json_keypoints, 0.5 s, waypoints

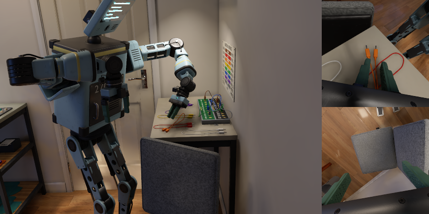R 377 -264 247, 0 0 -100, 1 100 0, 110. L 351 204 72, -22 -63 -75, -93 36 -3, 22. Base. Camera 1125 -1091 637, -51 80 -32, 85 52 -6
{"right": {"points": [377.0, -264.2, 367.0, 376.6, -329.0, 246.9, 377.7, -199.0, 247.0]}, "left": {"points": [377.6, 279.2, 161.9, 331.6, 211.3, 71.8, 370.4, 196.1, 73.1]}, "base": [0.0, 0.0, 0.000]}

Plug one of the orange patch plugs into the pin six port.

{"right": {"points": [376.4, -263.8, 366.6, 376.6, -328.7, 246.6, 376.5, -198.7, 246.6]}, "left": {"points": [376.1, 272.0, 145.0, 327.2, 201.9, 58.3, 366.2, 187.0, 58.4]}, "base": [0.2, 0.1, -0.001]}
